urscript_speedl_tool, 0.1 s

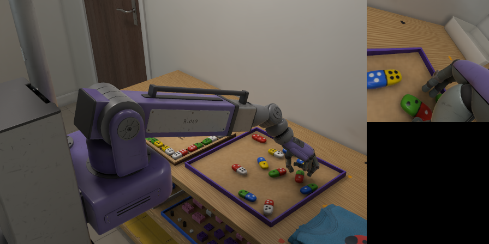R 340 842 1125, 0 100 0, 94 0 -33, 43, tips 15 18 122, 24 76 123, 7 76 123, -9 31 78, -19 32 71. Base. Camera 883, -3 49 87, 100 6 0

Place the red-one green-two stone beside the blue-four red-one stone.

speedl(in_tool([-0.008, 0.002, 0.048, 0.01, -0.01, 0.03]), a=5)
rq_move(182)
set_thumb([0.000, 0.000, 0.000])
set_index([0.000, -0.031, 0.000])
set_middle([0.000, -0.035, 0.000])
set_ring([0.000, 0.000, 0.000])
set_little([0.000, 0.000, 0.000])
set_base([0.000, 0.000, 0.00])
